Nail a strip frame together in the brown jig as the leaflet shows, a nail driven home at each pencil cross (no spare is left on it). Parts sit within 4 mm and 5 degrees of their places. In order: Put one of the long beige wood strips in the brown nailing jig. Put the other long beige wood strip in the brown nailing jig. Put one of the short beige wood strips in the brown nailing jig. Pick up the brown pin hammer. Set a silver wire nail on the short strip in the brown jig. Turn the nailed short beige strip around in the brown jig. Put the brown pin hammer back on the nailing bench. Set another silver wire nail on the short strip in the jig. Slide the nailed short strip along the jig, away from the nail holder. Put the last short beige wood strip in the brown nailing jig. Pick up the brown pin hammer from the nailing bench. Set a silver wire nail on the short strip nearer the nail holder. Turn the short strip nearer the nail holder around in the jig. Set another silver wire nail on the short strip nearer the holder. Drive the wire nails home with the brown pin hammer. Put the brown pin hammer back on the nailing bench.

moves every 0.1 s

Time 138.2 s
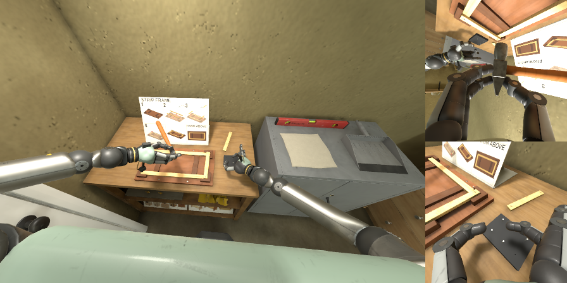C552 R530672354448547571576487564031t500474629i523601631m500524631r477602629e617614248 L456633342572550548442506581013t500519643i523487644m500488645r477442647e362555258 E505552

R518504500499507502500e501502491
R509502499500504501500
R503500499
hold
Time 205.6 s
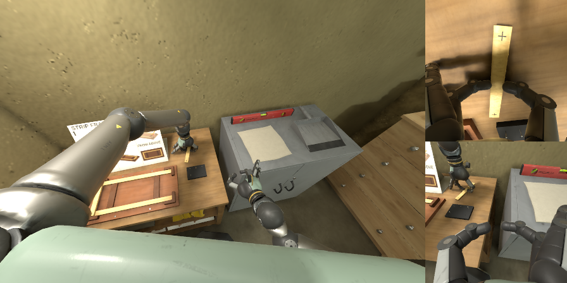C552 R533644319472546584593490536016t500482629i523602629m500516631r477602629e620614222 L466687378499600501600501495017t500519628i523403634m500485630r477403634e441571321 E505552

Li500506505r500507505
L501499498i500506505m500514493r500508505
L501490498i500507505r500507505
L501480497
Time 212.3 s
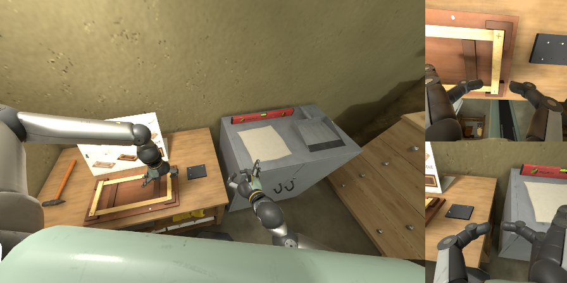C552 R533644320472546584593490536016t500482629i523602629m500516631r477602629e621614222 L447663322501600501598498520043t500531629i523398629m500471631r477398629e387552300 E505552

B499500501
B495503510
B486509526
B476515544
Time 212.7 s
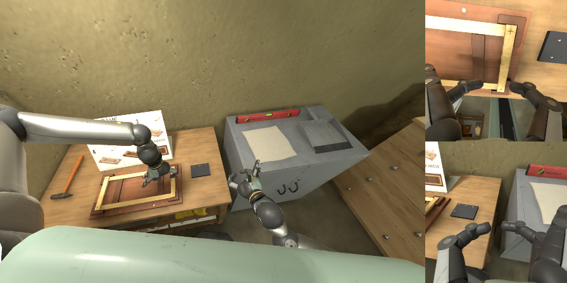C552 R532645319472547584593490536016t500482629i523602629m500516631r477602629e620614220 L446663321501600501598499520043t500531629i523398629m500471631r477398629e387552301 E505552

L496499496 B469519556
B466520562
B467520560
B472517551
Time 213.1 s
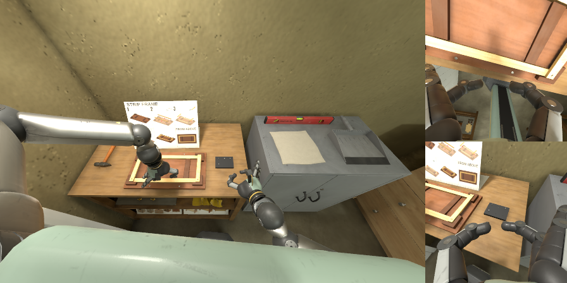C552 R533644320473546584593489536016t500482629i523602629m500516631r477602629e624614222 L447663322502600502598498520043t500531629i523398629m500471631r477398629e391552305 E505552

B480512537
B490505520
hold
hold
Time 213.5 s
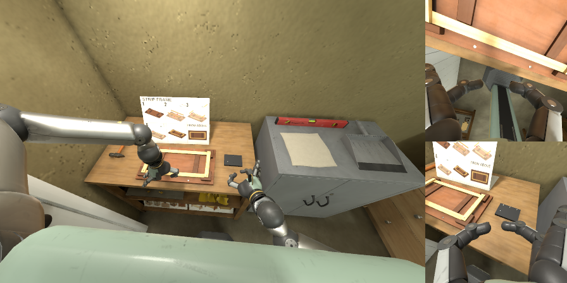C552 R533644320473546584593490536016t500482629i523602629m500516631r477602629e621614223 L447663322501600501598498520043t500531629i523398629m500471631r477398629e387552301 E505552

hold
hold
hold
hold
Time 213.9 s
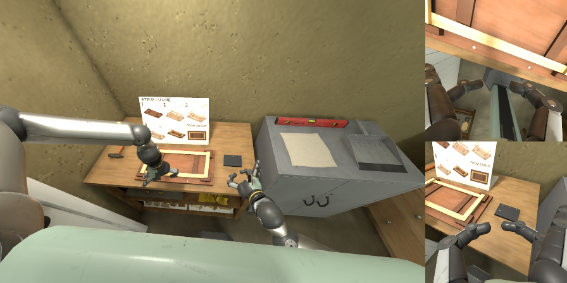C552 R533644320472546584593490536016t500482629i523602629m500516631r477602629e621614223 L447663322501600501598498520043t500531629i523398629m500471631r477398629e387552300 E505552

hold
hold
hold
hold
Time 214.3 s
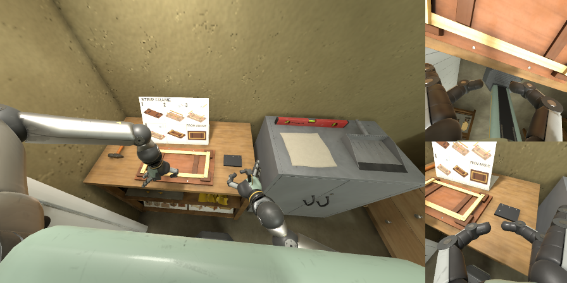C552 R533644320472546584593490536016t500482629i523602629m500516631r477602629e621614222 L447663322501600501598498520043t500531629i523398629m500471631r477398629e386552300 E505552

Lt500502503i500502501m500497503
Lt500513513i500510508m500486512
Lt500530517i500519513m500469516
Lt500536514i500524514m500461512
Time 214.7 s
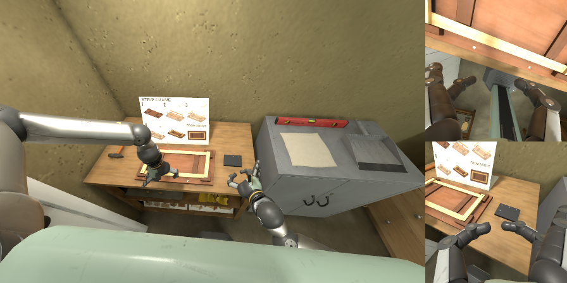C552 R533644320472546584593490536016t500482629i523602629m500516631r477602629e621614222 L447663322501600501598498520081t500548643i523410639m500450645r477398629e387552300 E505552

Lt500529507i500520511m500473506
Lt500516501
Lt500511498m500494499
hold
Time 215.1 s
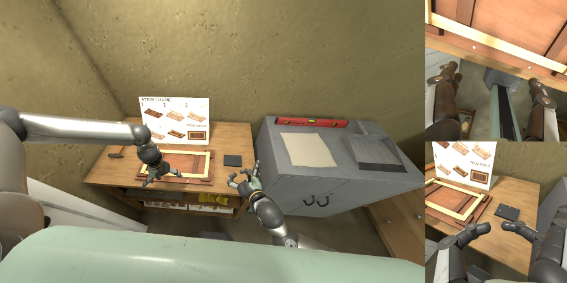C552 R533644320472546584593490536016t500482629i523602629m500516631r477602629e621614222 L447663322501600501598498520126t500572646i523425647m500428647r477398629e387552300 E505552

Rt500501500m500499500 L500499499t500503498i500502500m500499499
R502499506 L495497499501497500500t500497499i500505500m500504500
R504498517500499500500 L489495499503493501500t500493500i500508500m500508500
R505502529500498500500 L479495503504488502500t500490500i500509500m500510500
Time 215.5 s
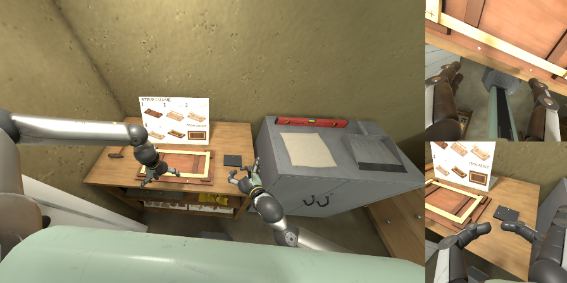C552 R534644325472546584592490537014t500483629i523602629m500515631r477602629e622614225 L443662322500600504596499527119t500570645i523432647m500433647r477398629e384552298 E505552

R504509537500497500500 L471496508504485502500t500489500i500510500m500510500
R503518541500495501500 L464496514505482503500t500491500i500510500m500510500
R501523540500494501500 L460498518505482504500t500493500i500510500m500511500
R502528538500493500500e498498527 L459499521505482504500t500494500i500510500m500511500
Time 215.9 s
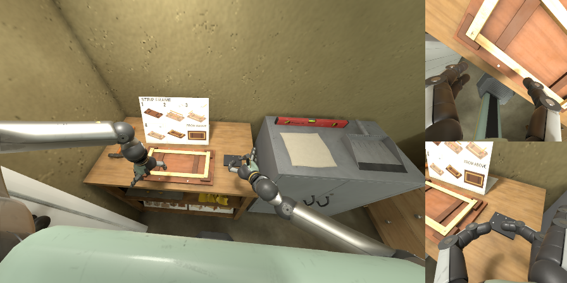C552 R534652342466546582590490543014t500483629i523602629m500515631r477602629e623612236 L427661329494599510586500551096t500559646i523444647m500446647r477398629e378551290 E505552

R503530535500493500500e495500526 L459500523505482504500t500494500i500511500m500511500
R507532534500493500500e494501524 L458501525505482505500t500493499i500511499m500511499
R510532532500492500500 L458502526504483506500t500493499i500511499m500511499
R514530530500492500500 L457503526504483507500t500492499i500511500m500511500e504498506
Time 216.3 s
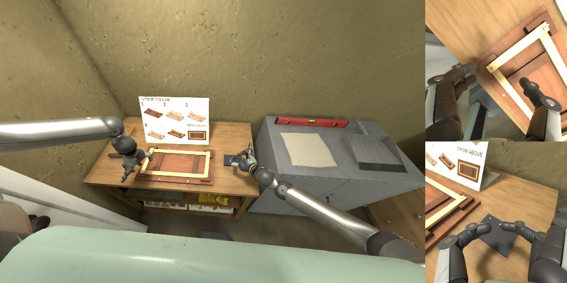C552 R538666357457546578584490553014t500483629i523602629m500515631r477602629e620612246 L409662340484598513570502572076t500552645i523457646m500459646r477398629e375551287 E505552

R518528526500493500500 L458504527505483507500t500491499i500511500m500512500
R518522520500495499500 L458504528505482507500t500491500i500511500m500505500
R516515512500496499500 L458505526504482507500t500490500i500505500m500505500
R510507506 L457504527505483507500t500490500i500504500m500503500
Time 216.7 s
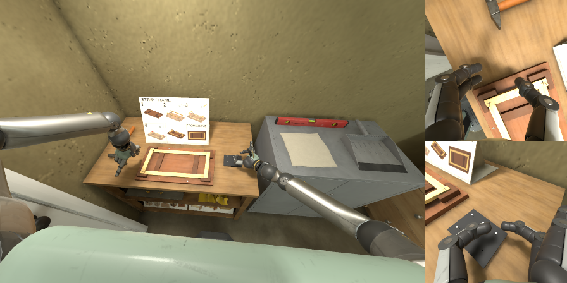C552 R544676365452547574580489559014t500483629i523602629m500515631r477602629e618612252 L390665352471595513548502588059t500543645i523467646m500467646r477398629e378552290 E505552

L458505526505484507500t500489500
L459506525504483508500t500498500i500503500
L460508524504483508500t500499500i500501500m500500501
R501500499 L463508522504484507500t500498500m500501500
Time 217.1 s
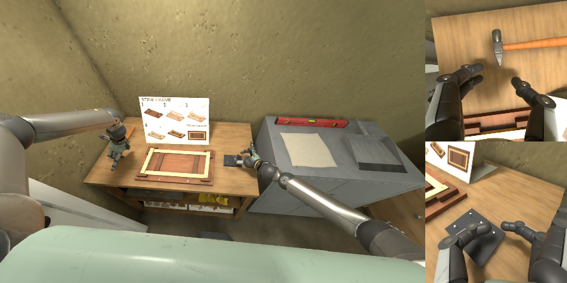C552 R545676365452547574580489559014t500483629i523602629m500515631r477602629e618612253 L371668363458590510524501597052t500537645i523469647m500469647r477398629e385557298 E505552

L465508518503484507500t500498500i500501500
L473507512502486507500t500492499i500505499m500506499r500503503
L483505506501490505500t500498500i500499500m500499500r500499500
L492502501501495503500i500501500m500501500
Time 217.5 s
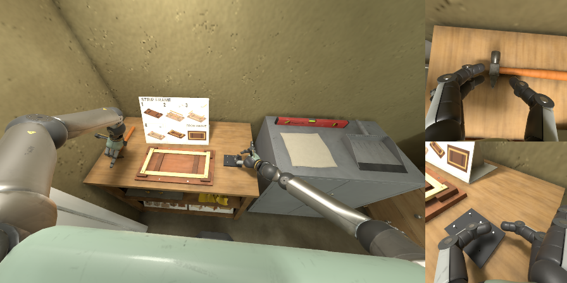C552 R545676365452547574580489559014t500483629i523602629m500515631r477602629e618612252 L360671368451587503506500600045t500533645i523471646m500471646r477398629e395564305 E505552

Lt500500501i500498500m500498500r500499499
L500499499t500499500i500499500
L500499499500500500500t500499500
L501499499m500499500r500498498
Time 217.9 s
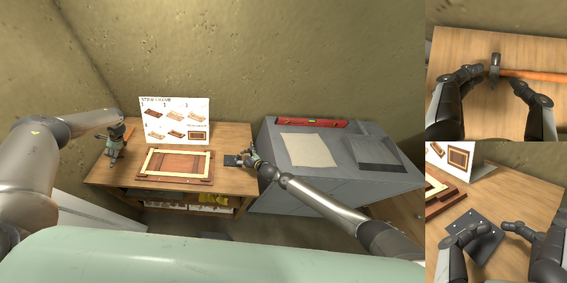C552 R545676365452547574580489559014t500483629i523602629m500515631r477602629e618612253 L360671368450587503505500600046t500533645i523470646m500470646r477399631e396565306 E505552

hold
hold
hold
R501499498 L500498498
hold
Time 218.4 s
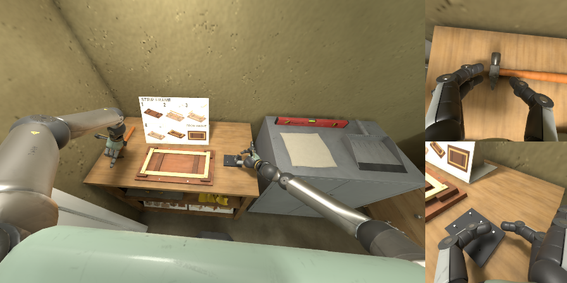C552 R545676365452547574580489559014t500483629i523602629m500515631r477602629e618612252 L360671368450587503505500600046t500533645i523470646m500469646r477399631e396565305 E505552

L501498498
hold
hold
L501508497500501500500
L502518496500503500500
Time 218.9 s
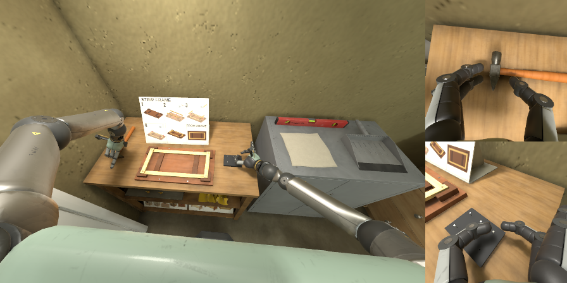C552 R545676365452547574580489559014t500483629i523602629m500515631r477602629e618612252 L360674367450587503506500600046t500533645i523470646m500469646r477399631e396566305 E505552

L502521496500504501500
L502518497
L502515498500501500500
L500511499
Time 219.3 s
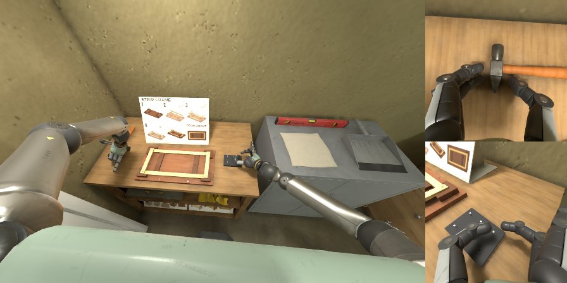C552 R545676365452547574580489559014t500483629i523602629m500515631r477602629e618612252 L361682367450586504509500600046t500533645i523470646m500469646r477399631e399572306 E505552

L498507499
L497503499
L497500498
hold
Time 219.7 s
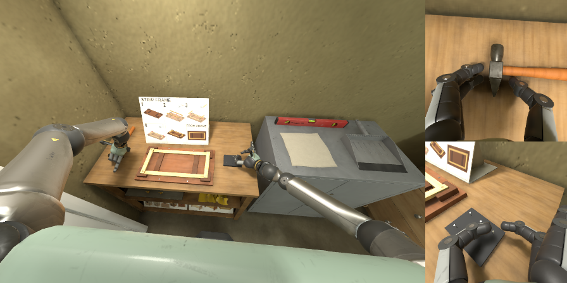C552 R545676365452547574580489559014t500483629i523602629m500515631r477602629e618612253 L360683367450586505509500600046t500532645i523470646m500469646r477399631e400574306 E505552

hold
hold
Lt500497500i500503500m500503500r500498498
Lt500496500i500504500m500505500
Li500504500
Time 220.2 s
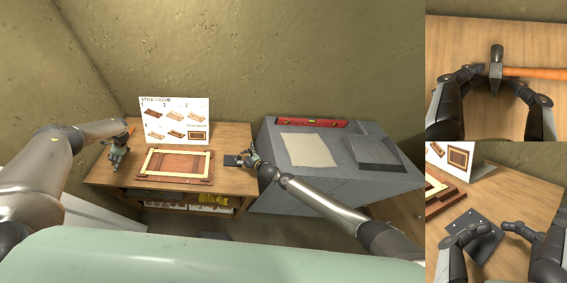C552 R545676365452547574580489559014t500483629i523602629m500515631r477602629e618612252 L360683367450586505509499600043t500531645i523472646m500471646r477400631e400574306 E505552

Lt500496500i500504500m500504500
Lt500496500i500504500m500504500
Lt500495500i500504500m500504500
Li500504500m500504500
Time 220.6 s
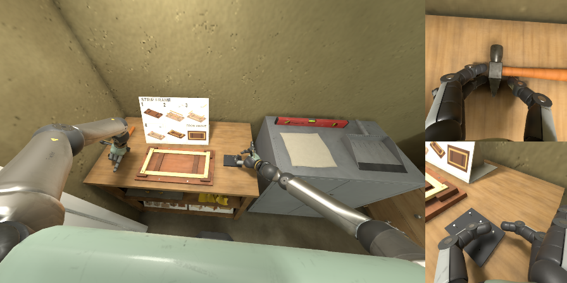C552 R545676365452547574580489559014t500483629i523602629m500515631r477602629e618612252 L360683368450586505509499600036t500529645i523476646m500476646r477400631e400574306 E505552

Lt500495500i500504500m500504500
R500499499 Lt500495500i500504500m500504500
Lt500495500i500504500m500504500
Lt500495500i500499500m500499500
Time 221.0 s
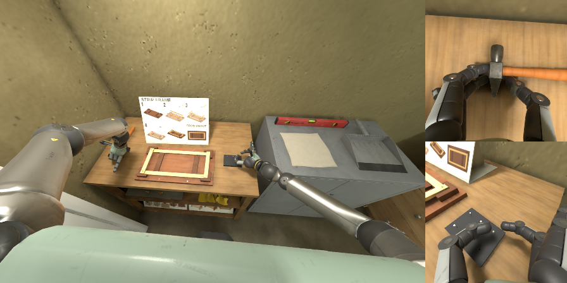C552 R545676365452547574580489559014t500483629i523602629m500515631r477602629e618612252 L359683368450586505509499600029t500526645i523479646m500480646r477400631e400574306 E505552

Lt500495500m500499500
Lt500495500
Lt500494500
L500501497t500494500
Lt500494499
Lt500494499
Lt500494499
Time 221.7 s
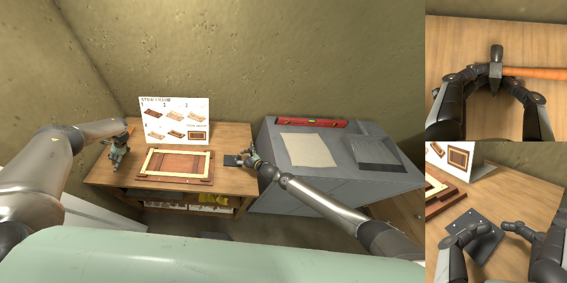C552 R545676365452547574580489559014t500483629i523602629m500515631r477602629e618612252 L359683368450586505509499600025t500521645i523478646m500479647r477400631e400574306 E505552

Lt500494500
hold
Lt500495500
Lt500494499
Lt500497499
Lt500490496i500507498m500507498r500499499
Lt500483492i500513496m500514496r500502502
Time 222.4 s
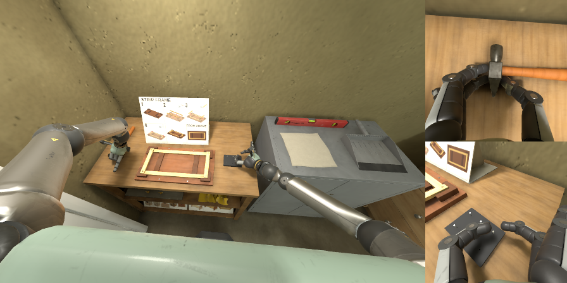C552 R545676365452547574580489559014t500483629i523602629m500515631r477602629e618612252 L360683368450586505509499600019t500516645i523479646m500480646r477400632e400574306 E505552

Lt500478489i500517494m500518494r500505504
Lm500516494r500507505
Lr500507505
Li500515495r500507505
Lr500507504
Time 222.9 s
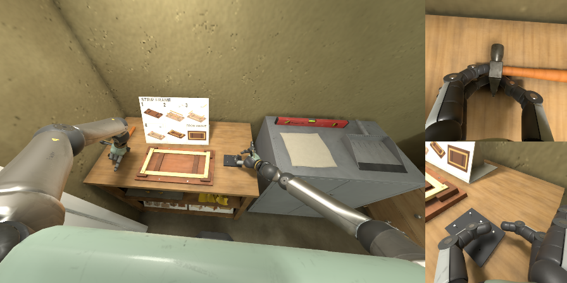C552 R545676365452547574580489559014t500483629i523602629m500515631r477602629e618612252 L360683368450586505509499600015t500514644i523480646m500482646r477408638e400574306 E505552

Lr500507504
L500497497
L500491498r500507504
L500485499
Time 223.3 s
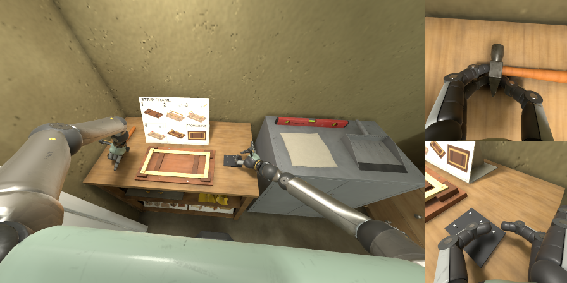C552 R545676365452547574580489559014t500483629i523602629m500515631r477602629e618612252 L360681367450587505509500600015t500514644i523480646m500482646r477414641e399573305 E505552

L501481499t500481491i500516494m500515494r500507504
L501474499
L501469499
L501470499
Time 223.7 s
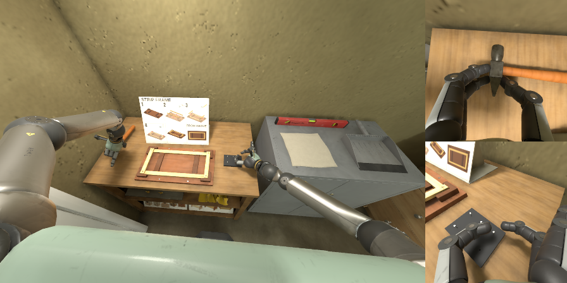C552 R545676365452547574580489559014t500483629i523602629m500515631r477602629e618612252 L360671367450587505509500600014t500514644i523482646m500482645r477420644e394565304 E505552

L501476499
L501484499
L501491499
hold
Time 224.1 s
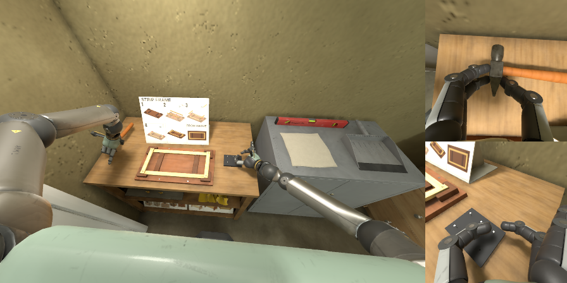C552 R545676365452547574580489559014t500483629i523602629m500515631r477602629e619612252 L360666367450587504509500600014t500514644i523482646m500482645r477420644e392561303 E505552

hold
Li500514495r500505502
Lr500502500
Lr500513505
Lr500514505
Lr500514505
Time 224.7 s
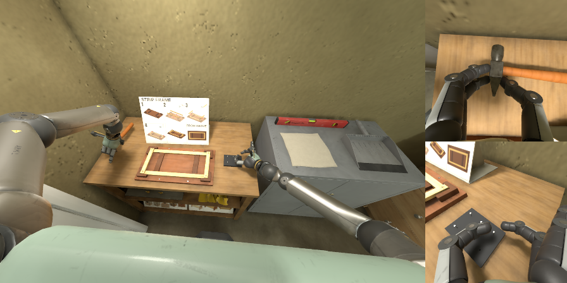C552 R545676365452547574580489559014t500483629i523602629m500515631r477602629e619612252 L360666367450587504509500600014t500514644i523482646m500482645r477432649e392561303 E505552

Lr500514504
Lr500511502
Lr500509501
Lr500506501
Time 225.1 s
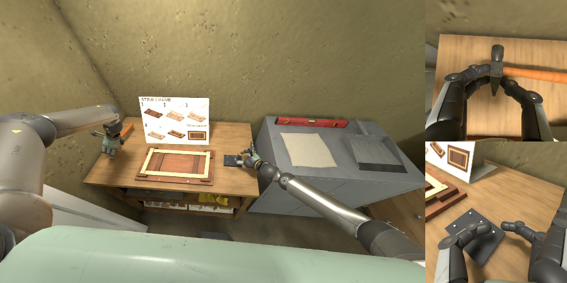C552 R545676365452547574580489559014t500483629i523602629m500515631r477602629e619612252 L360666367450587504509500600014t500514644i523482646m500482645r477445652e392561303 E505552

hold
hold
L501490489501498498500
L501481479501496495500
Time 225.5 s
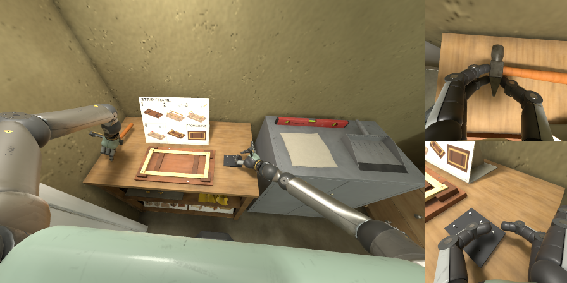C552 R545676365452547574580489559014t500483629i523602629m500515631r477602629e618612252 L360664364452588504507500600014t500514644i523482646m500482645r477447653e390560301 E505552

L510472471503493492500
L523470468505490490500
L535471471507489490500
L543475476508490490500
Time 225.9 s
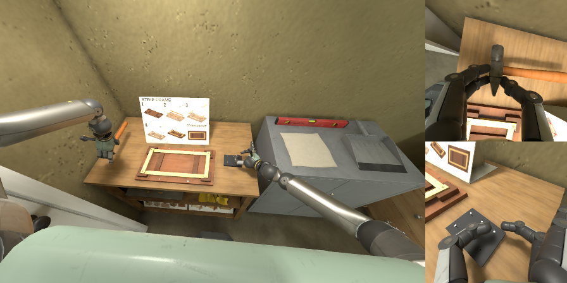C552 R545676365452547574580489559014t500483629i523602629m500515631r477602629e619612253 L371653353464593506493491599014t500514644i523482646m500482645r477447653e377552288 E505552

L548479480509490490500
L549482482508491491500
L551484484508492491500e493494490
L552486486508493490500e494495492
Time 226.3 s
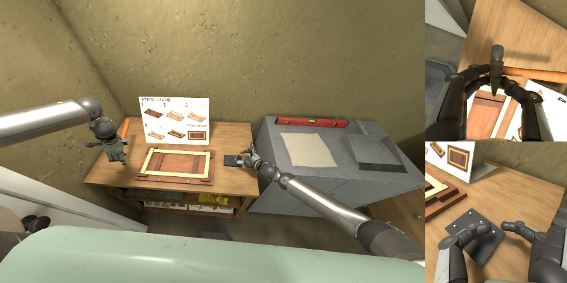C552 R545676365452547574580489559014t500483629i523602629m500515631r477602629e618612252 L392646346476596514479481596014t500514644i523482646m500482645r477447653e371550280 E505552

L553487487508494489500e496498493
L553488487508494489500e497498496
L552490488507495489500
L553491490507496488500
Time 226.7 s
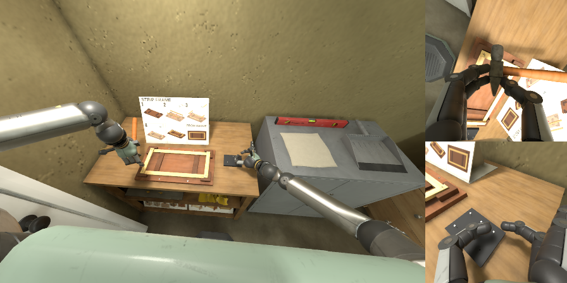C552 R545675365452547574580489559014t500483629i523602629m500515631r477602629e618612253 L414642341491597524468474591014t500514644i523482646m500482645r477447653e369549277 E505552

L554491490506497487500
L552492490505498487500
L553493490505498485500
L553494490505499484500
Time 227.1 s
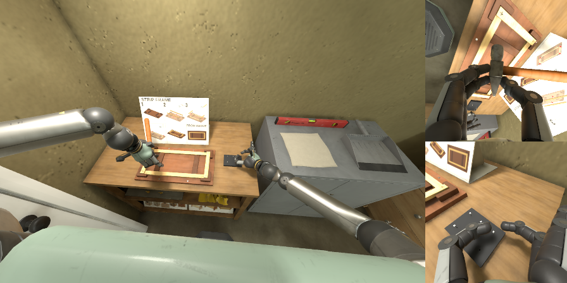C552 R545676365452547574580489559014t500483629i523602629m500515631r477602629e618612253 L437639338510594531459475588014t500514644i523482646m500482645r477447653e370550278 E505552

L551495490504499484500
L551496490503499483500e503503504
L551497491502499482500
L548498491502500482500
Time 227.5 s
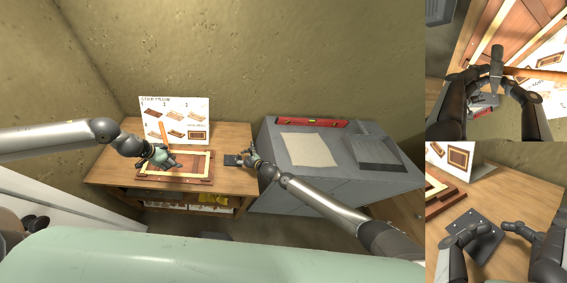C552 R545675365452547574580489559014t500483629i523602629m500515631r477602629e618612253 L460638334532588535452483586014t500514644i523482646m500482645r477447653e370552279 E505552

L545499490502500482500
R500500499 L541501489501499481500
R499506498500499501500 L537503489501498481500
R499512497 L531505488502498481500
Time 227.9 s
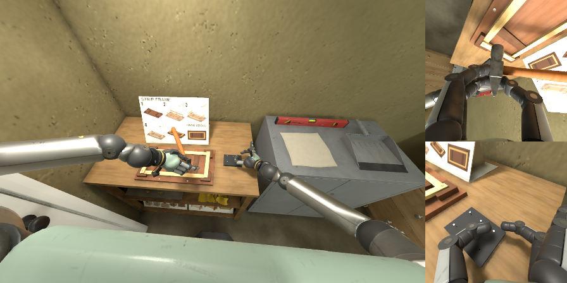C552 R544677365451546574580490559014t500483629i523602629m500515631r477602629e618612253 L477639330554575537448496585014t500514644i523482646m500482645r477447653e371558278 E505552

R499513497 L523508487503498482500
R500511498 L513511486503497484500
R500508498 L502511487504496488500
R499506498 L495509489504497491500
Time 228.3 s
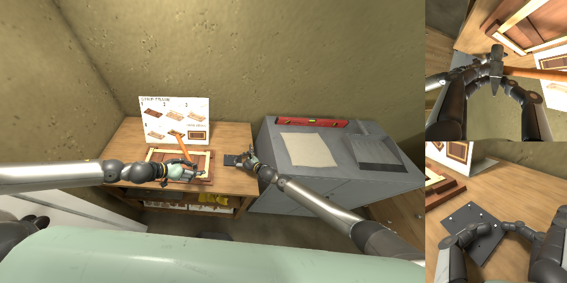C552 R544682365451546574580490559014t500483629i523602629m500515631r477602629e616614253 L482643325567561543444504583014t500514644i523482646m500482645r477447653e369565273 E505552

R500503499 L495505493
L498502497501499499500
L500499500501499500500
hold
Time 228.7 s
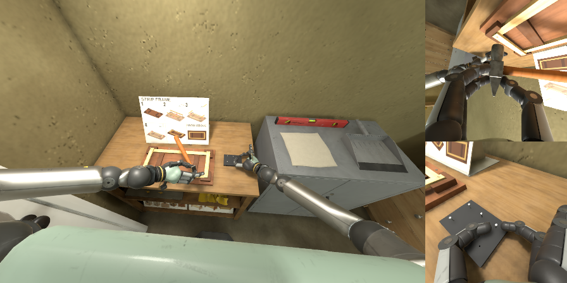C552 R544682365451546574580490559014t500483629i523602629m500515631r477602629e615614253 L481644324568559544443504582014t500514644i523482646m500482645r477447653e368566270 E505552

hold
L500499498
hold
L500500498
hold
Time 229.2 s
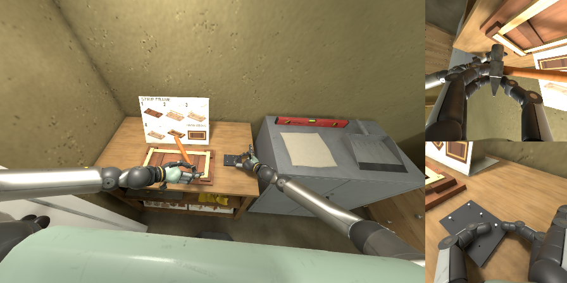C552 R544682365451546574580490559014t500483629i523602629m500515631r477602629e615614253 L481645324568559544443504582014t500514644i523482646m500482645r477447653e368566270 E505552

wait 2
Rt500503500m500496500
Rt500505500m500495500
Rm500495500
Rt500504500m500495500
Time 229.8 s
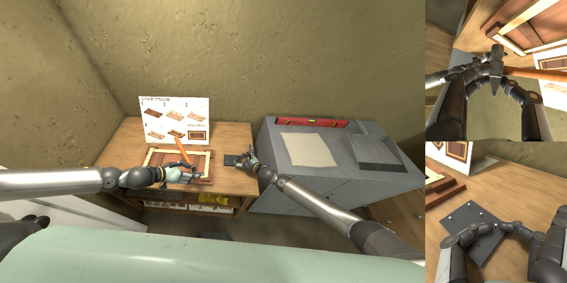C552 R544682365451546574580490559007t500486629i523602629m500511631r477602629e615614253 L481645324568559544443504582014t500514644i523482646m500482645r477447653e368566270 E505552

Rt500504500m500495500
Rt500504500m500495500
Rt500504500m500495500
Rt500504500
